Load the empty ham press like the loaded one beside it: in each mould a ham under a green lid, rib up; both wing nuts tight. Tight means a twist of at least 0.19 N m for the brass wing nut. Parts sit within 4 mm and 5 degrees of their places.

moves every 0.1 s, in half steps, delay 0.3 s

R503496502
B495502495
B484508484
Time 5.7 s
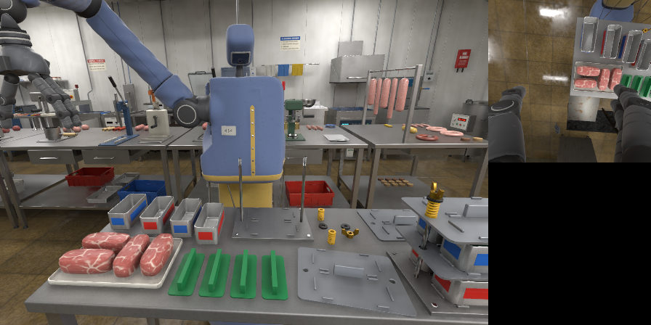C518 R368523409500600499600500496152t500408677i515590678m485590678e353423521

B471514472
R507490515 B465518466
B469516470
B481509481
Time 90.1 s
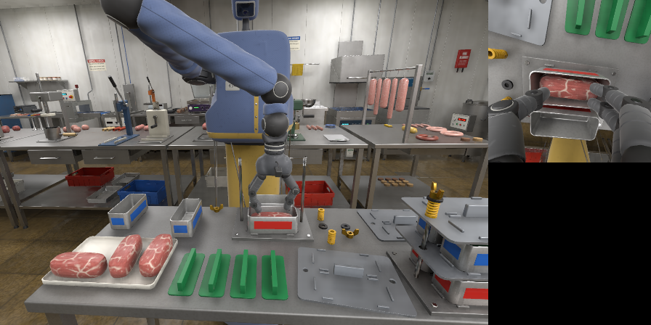C518 R524597427499600501400499500070t500453677i515546678m485546678e434453421

R412472475499524502500t500503499i500497499m500497499
R398482470500530500500t500508499i500494499m500494499e397490526
R392488468500534500500t500501500i500499500m500499500e393492530
R397492468500536500500t500498500e399498532
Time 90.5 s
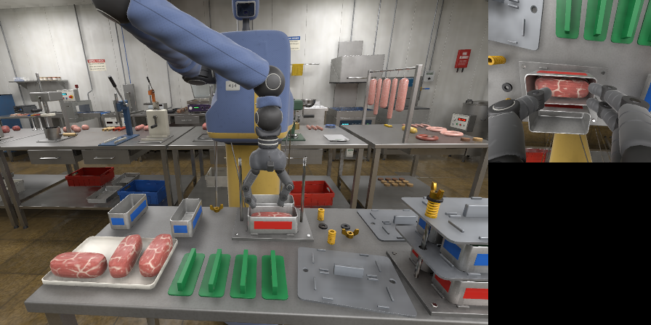C518 R517591425499600500400499507064t500456677i515543678m485543678e425449424

R398496470502538501500
R401498469500538503500t500498500
R403498470500540503500i500501500m500501500
R407500471499540502500e421508536
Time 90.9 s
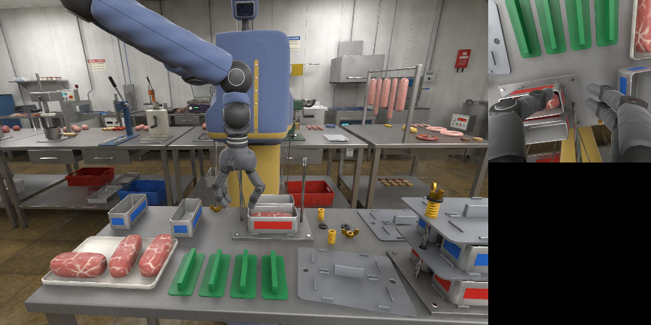C518 R492588417500600500406500534060t500458676i515540678m485540678e398447432

R406502473499538502500e424508539
R409502472499538502500e430512538
R410504473499538502500e433514537
R410506473499538502500
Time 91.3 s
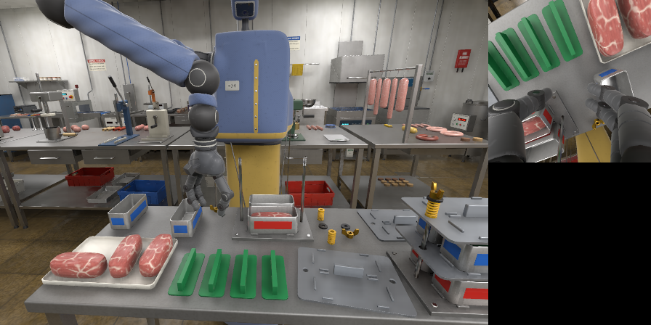C518 R470589410500600501420499560061t500457676i515541678m485541678e380449440

R410508473500538503500
R411510472500540503500
R410510471499540502500e444518538
R406508473499538502500e446516540
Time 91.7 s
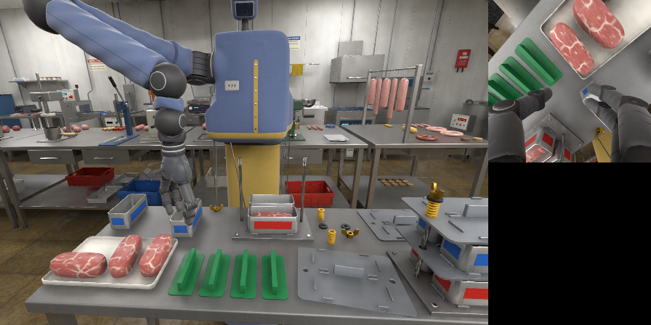C518 R450590404500600501440499580062t500457676i515541678m485541678e366452448

R404506472499538502500e449518539
R401506469499538502500e453520537
R398508470499538502500e455522537
R395506467499536502500e458520536
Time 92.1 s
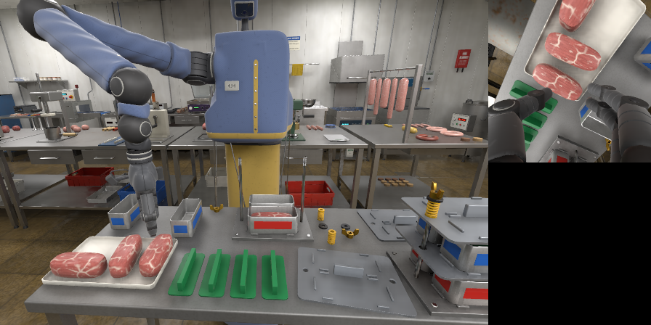C518 R430593397500600502465498594062t500457676i515541678m485541678e355455456

R397508468499534502500
R401512469499530502500e460548530
R410518473499526502500e468550523
R431524482499518502500e480540513
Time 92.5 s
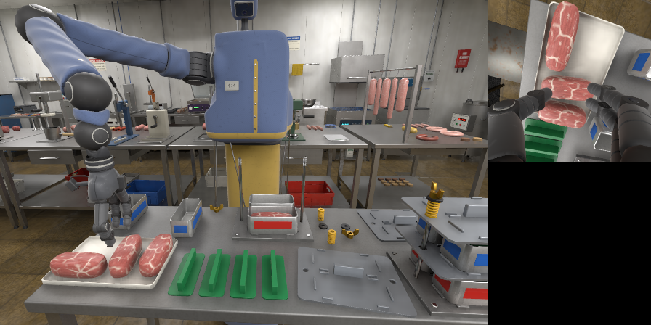C518 R408595390500600502492498600062t500457676i515541678m485541678e346459464

R460524487499512502500e494528501
R484514495
hold
R503496502
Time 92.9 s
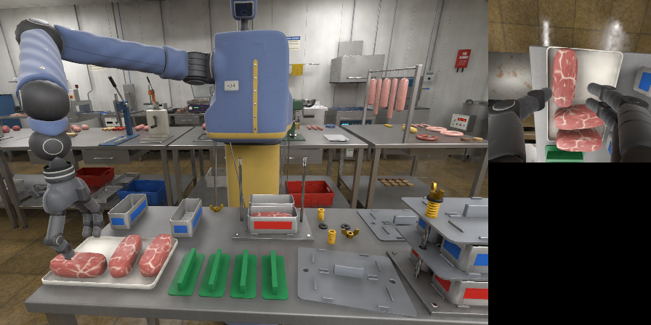C518 R391599385501600502508498600062t500457676i515541678m485541678e341465468

hold
R502500501
R504510495500498500500
R504522491500496500500
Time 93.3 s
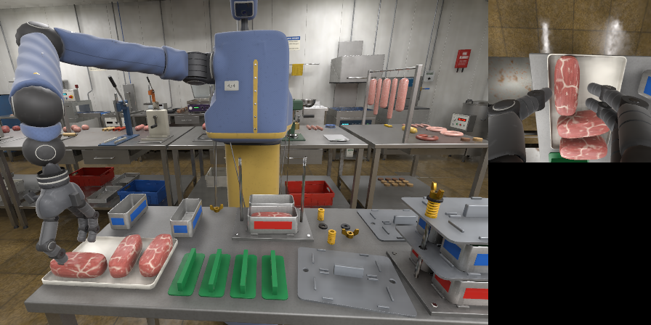C518 R389601384500600501510499599062t500457676i515541678m485541678e341467468

R503528492500496500500
R502528497
R502526501
R502524504
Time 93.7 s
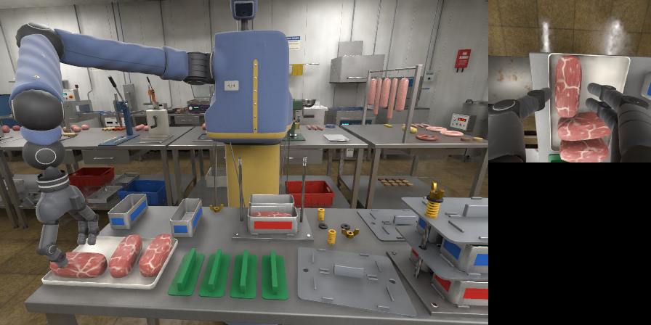C518 R389604383500600502509498600062t500457676i515541678m485541678e342468467

R502512504
hold
hold
hold
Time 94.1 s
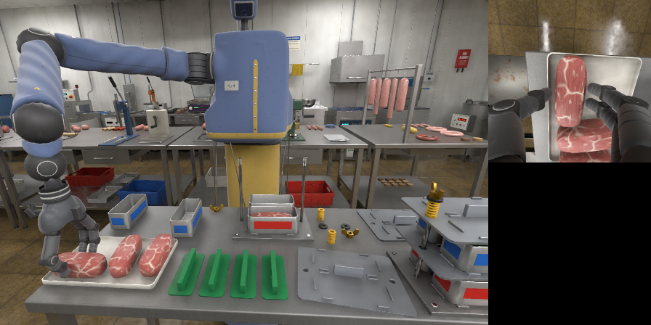C518 R389610383500600502508498600062t500457676i515541678m485541678e342472465

Rt500504500i500496500m500496500
Rt500511500i500489500m500489500
R502498501t500505499i500496499m500496499
Rt500511497i500491498m500491498
Rt500519495i500486497m500486497
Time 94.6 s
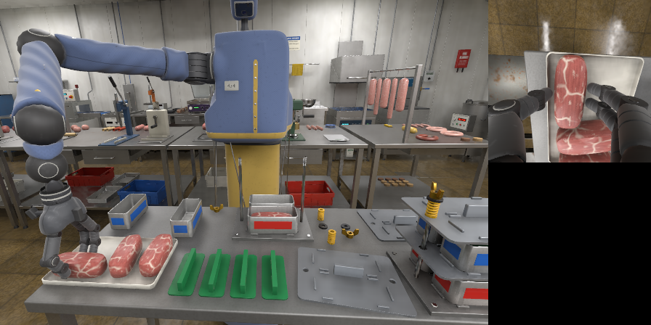C518 R389611383500600501508499600054t500461676i515538678m485538678e342472465

Rt500521495i500485497m500485497
R503496502t500522494i500483496m500483496
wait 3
R503466502
R503434502e501464506
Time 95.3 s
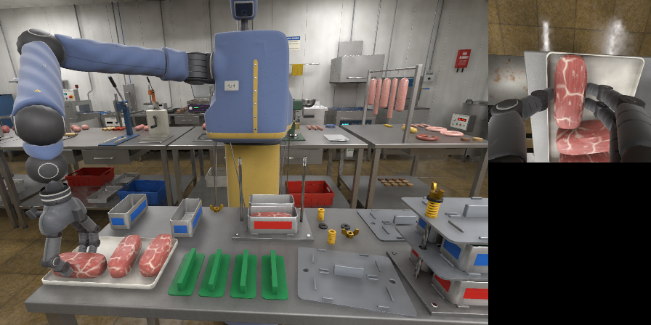C518 R389611383500600501508499600050t500463676i515536678m485536678e342473465

R504404501e499448512
R508390506
R512382507
R517384510
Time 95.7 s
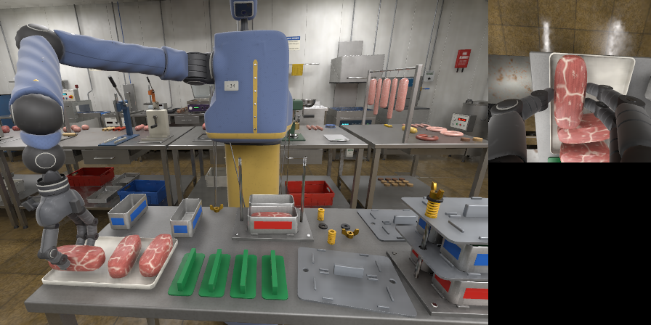C518 R389603383500600501508499600050t500463676i515536678m485536678e342469466

R524396515
R533414522e502462511
R544448528e506474502
R555484533e508492493
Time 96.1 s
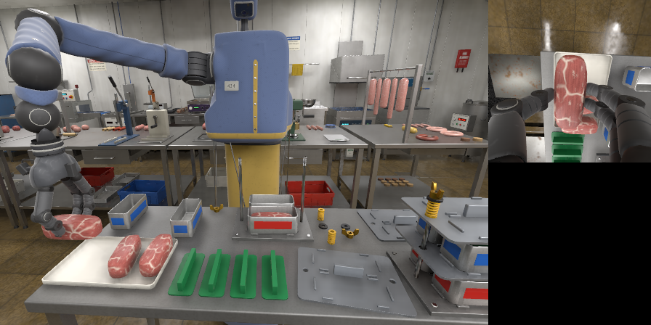C518 R392577385500600501508499600050t500463676i515536678m485536678e340455473

R571514538e511512481
R587524534e520516470
R602524530500498500500e530514460
R609514524e540508453
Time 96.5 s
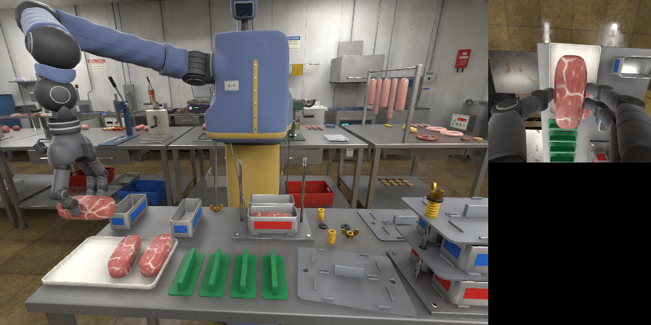C518 R401572390500600501508499600050t500463676i515536678m485536678e340451473

R615508520e546508447
R615504516500500500500e554506443
R615502513e556506444
R613500512498500499500e564506443
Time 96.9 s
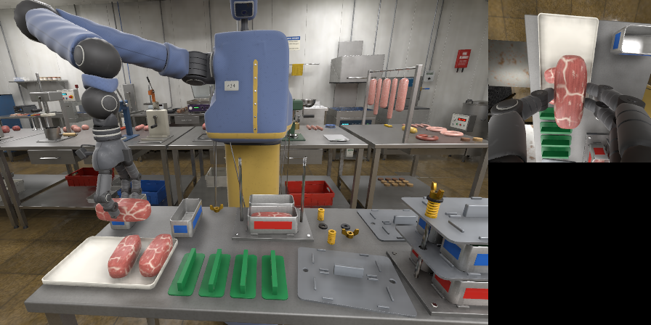C518 R422577396500600501507499600050t500463676i515536678m485536678e347453465

R612498510e565506446
R616496508e570504445
R617494507e575506446
R617494507e579506447
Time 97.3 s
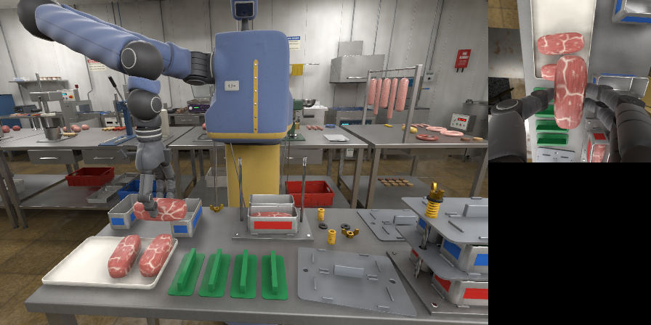C518 R446578398499600500507500600050t500463676i515536678m485536678e360453453

R614494510e581504451
R612496513
R613496519497498500500
R612496523
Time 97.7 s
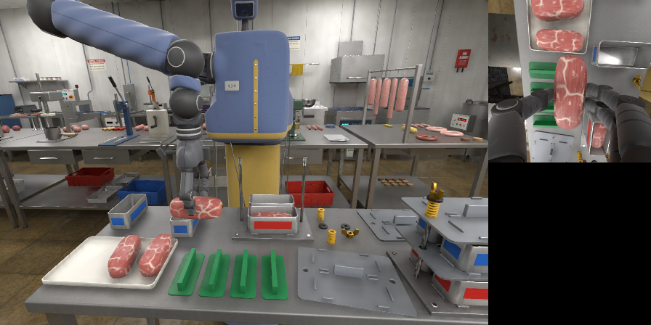C518 R471578400500600500507500600050t500463676i515536678m485536678e377453441

R610496529e585510463
R610500536e584508467
R603502549e591486475
R595502563e590470482
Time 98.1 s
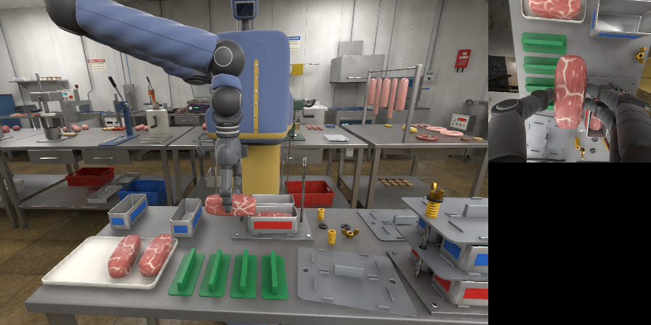C518 R497578404499600499507501600050t500463676i515536678m485536678e400454429

R579504578e574478487
R558510593
R540512604
R525514608
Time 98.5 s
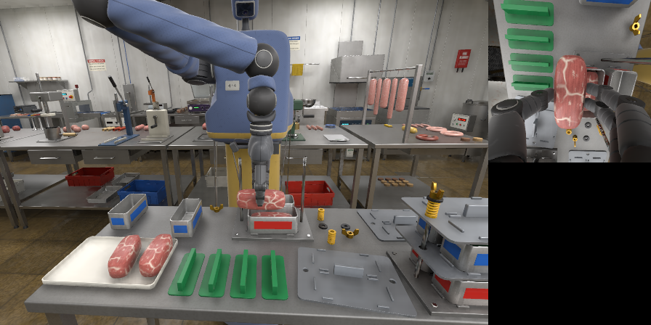C518 R515580415499600499507501600050t500463676i515536678m485536678e416451425

R519520606500500500500e533520489
R519524596e536524489
R515528573e532524491
R510528547
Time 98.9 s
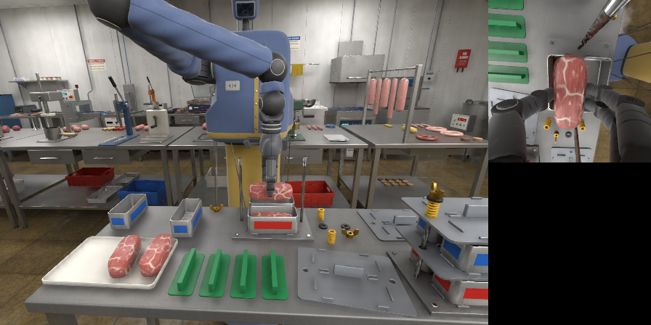C518 R523584439499600499507501600050t500463676i515536678m485536678e428454422

R505516521
hold
hold
hold
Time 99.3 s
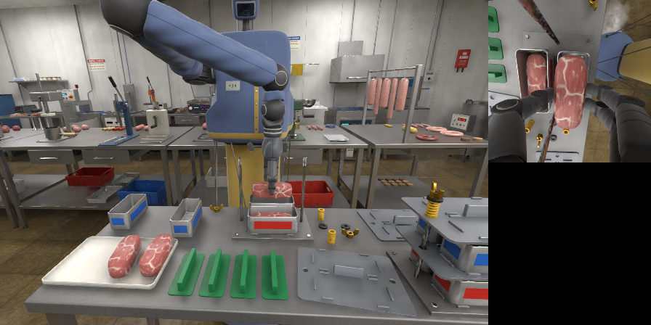C518 R525590450499600499507501600050t500463676i515536678m485536678e434458420

R503506502t500519495i500484497m500484497
R502516501t500517496i500486497m500486497
R502520501498498499500t500515497i500488498m500488498
R502516501t500514497i500489498
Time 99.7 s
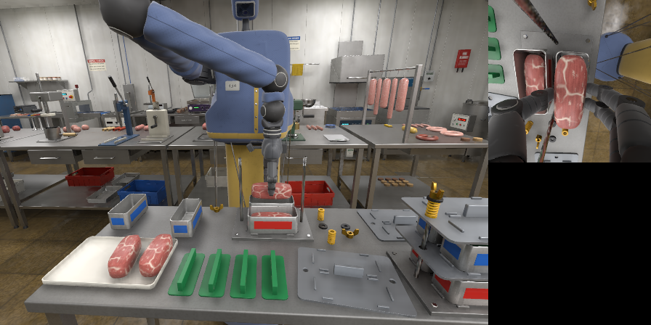C518 R525590450500600499507501600050t500463676i515536678m485536678e433458420

R500516503t500513497m500489498
R503514502t500512497i500490498m500490498
R503508502
hold
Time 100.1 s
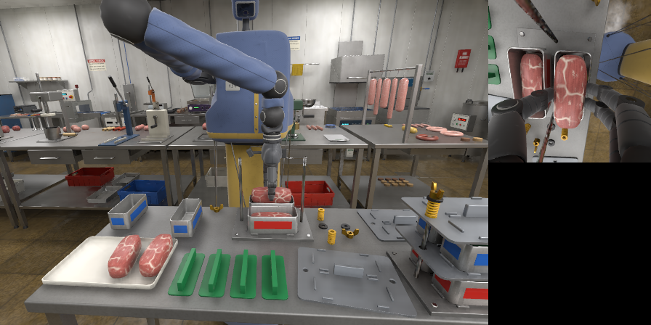C518 R525595450500600499506501600050t500463676i515536678m485536678e434462420

Rt500511497i500491498m500491498
Rt500511498
Rt500501500i500507500m500507500
Rt500501500i500509501m500509501
Ri500509501m500509501
R502500501t500499500i500509501m500509501
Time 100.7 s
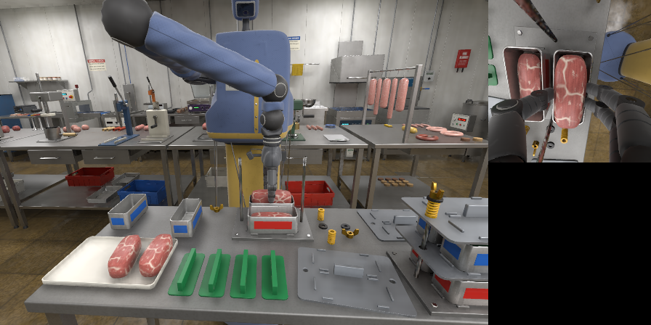C518 R525597450500600499506501600051t500463676i515536678m485536678e434464419

Rt500499500i500509500m500509500
Ri500509500m500509500
Ri500508500m500508500
Ri500507499m500507499
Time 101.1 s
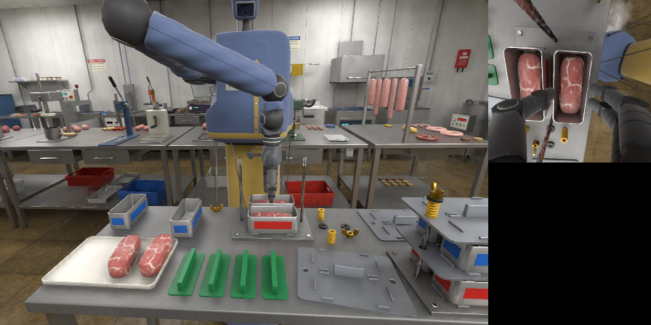C518 R525597450500600499506501600060t500463676i515546679m485546679e434464419

Ri500506499m500506499
hold
hold
hold
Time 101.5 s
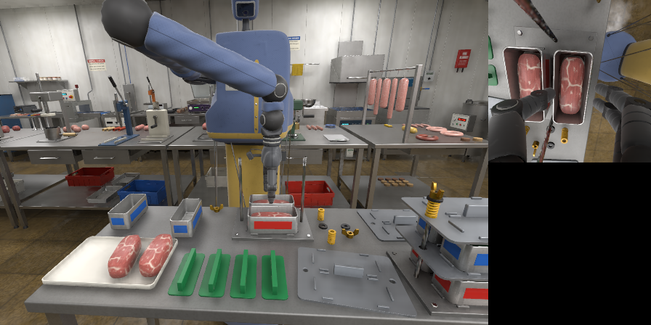C518 R525597450500600499506501600071t500463676i515556679m485556679e434464419

R503474492500492500500t500508500i500492500m500492500
R503450475500484500500t500511500i500488500m500488500
R504446454502474501500t500511500i500488500m500488500
R505456436502464501500t500505500i500488500m500488500e477458511
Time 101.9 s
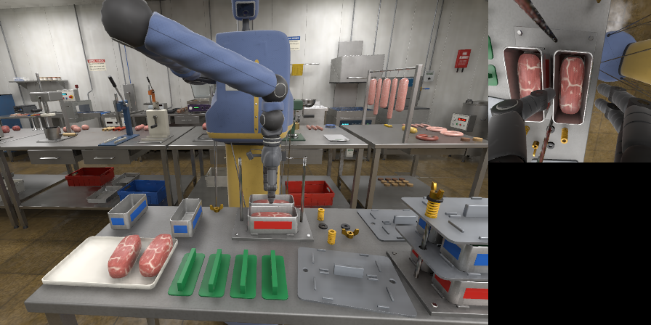C518 R525595449500600499504501600071t500464676i515558678m485558678e433463420

R503468428502460501500t500504500i500488500m500488500e478466509
R503476428500462500500i500488500m500488500e484474508
R501488431500462500500i500488500m500488500e491484506
R496496435500462500500i500488500m500488500e489488504
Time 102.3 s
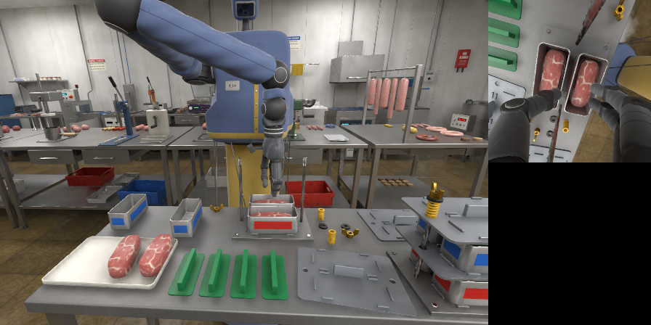C518 R525586439500600499483501599048t500474676i515545678m485545678e430455421

R491506438500460500500i500488500m500488500e490494503
R487514443500460500500t500502500i500499500m500499500
R484522448500462500500t500505499i500498499m500498499
R478528452500462500500t500499500i500499500m500499500
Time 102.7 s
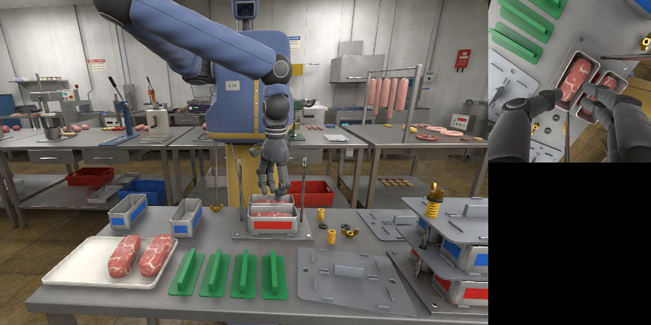C518 R524585422500600500453500588029t500476676i515528678m485528678e428450423

R477528453500460500500t500502499i500494499m500494499
R477526453500460500500t500506498i500492499m500492499
R476524452500462500500t500499500i500500501m500500501
R472522450500462500500t500501500i500499500m500499500e497500500
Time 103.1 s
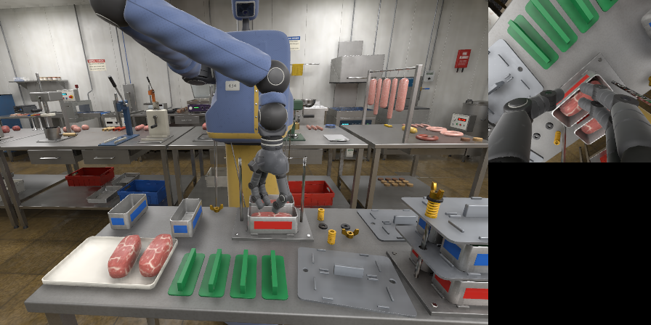C518 R520590412500600501432499574026t500478676i515527678m485527678e427451423

R471518449499460502500t500495502i500500501m500500501
R469516445497460500500i500499500m500499500
R468514442500462500500
R466514438500462500500
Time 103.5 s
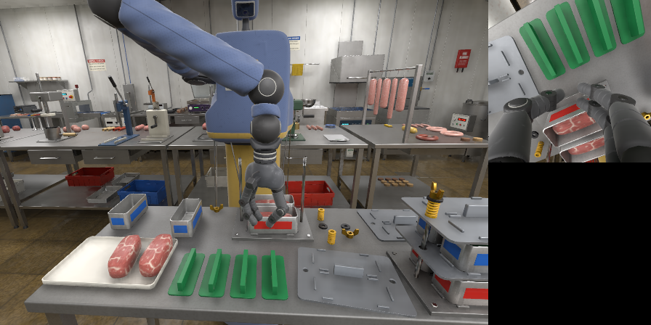C518 R513596400499600501412498548021t500480676i515523678m485523678e426451423

R463518435499462502500
R463524435499464502500
R472530450500472500500
R482532467497482500500e498532493
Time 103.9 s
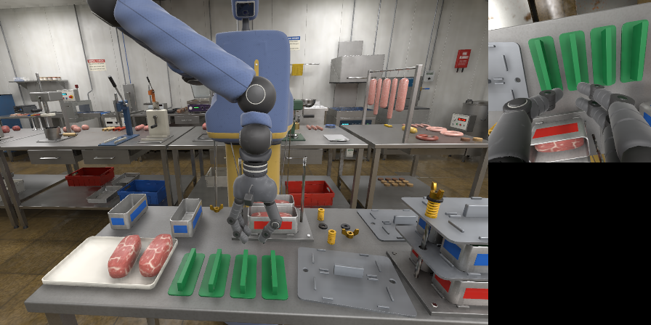C518 R507599388498600501403498525023t500477677i515522678m485522678e425451423

R492520487497492500500e496526495
Re498518496
hold
hold
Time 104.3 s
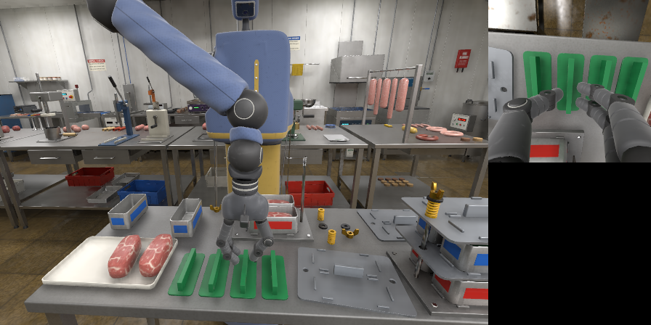C518 R501606378498600500400498507023t500477677i515522678m485522678e426455422

R505516504
R505534506
R504540505
R503530502
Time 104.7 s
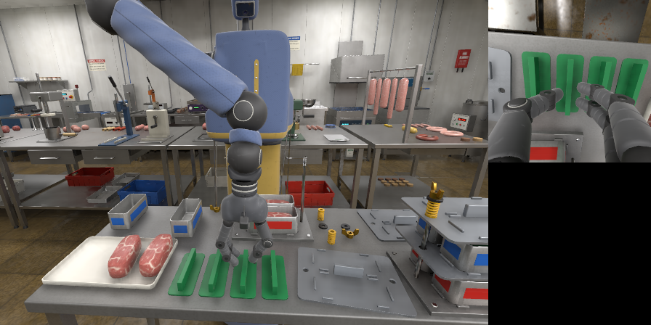C518 R501606378498600500400498507023t500477677i515522678m485522678e425456422

R502518504
hold
hold
hold
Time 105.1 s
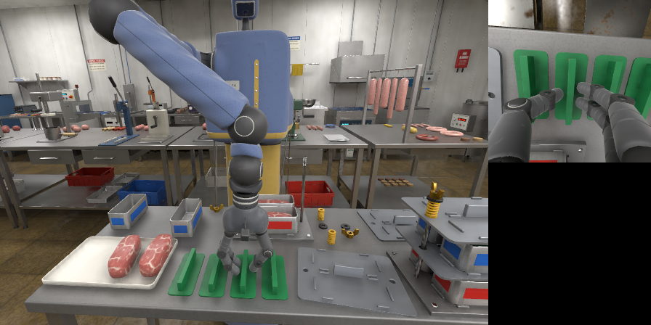C518 R501614379498600500400497507023t500477677i515522678m485522678e426462421

Rt500505500i500496500m500496500
Ri500495500m500495500
Rt500505500i500495500m500495500
Rt500505500i500495500m500495500
Rt500505500i500495500m500495500
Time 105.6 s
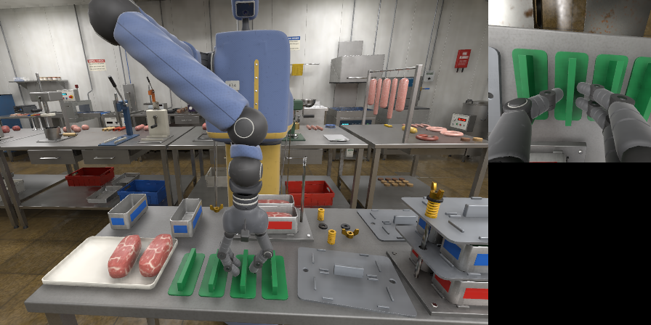C518 R501614379498600500400498507021t500478677i515522678m485522678e426462420

Rt500505500i500495500m500495500
Rt500503499i500498499m500498499
Rt500509496i500494497m500494497
Rt500514493i500490495m500489495
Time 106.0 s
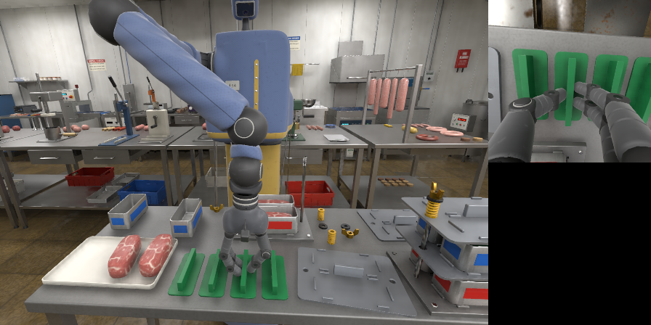C518 R501614379498600500400498507010t500484677i515516678m485516678e426462420

Rt500515493i500488495m500488495
Rt500515493i500488495m500488495
hold
hold
R503470502500508500500
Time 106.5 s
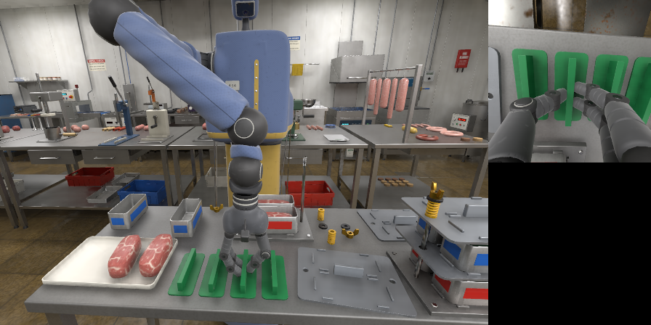C518 R501615379498600500400498507007t500486676i515515678m485515678e426463420

R505442504500518500500
R507424508500528500500
R510422513500536500500e487464510
R514424515500540500500
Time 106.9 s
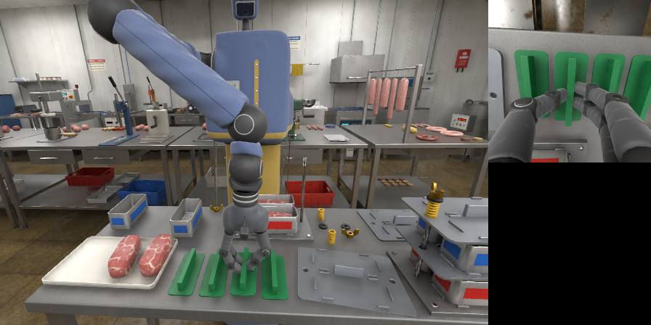C518 R501611379498600500401498511006t500486676i515515678m485515678e426462421

R517432520502540501500
R519440524502538501500
R521446528502538501500
R523452532502538501500
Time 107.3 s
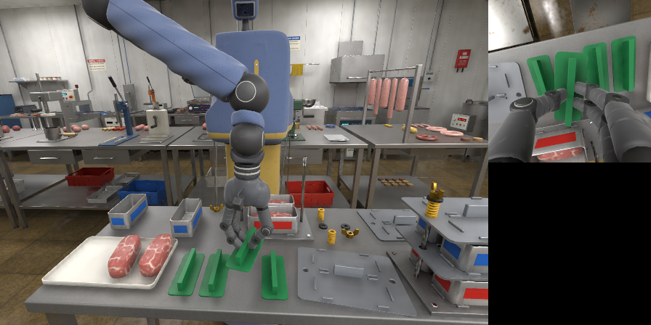C518 R504594382498600501408498539006t500486676i515515678m485515678e421452424

R526458539499538502500
R525466543499540502500
R524474548502540501500
R524482552502538501500
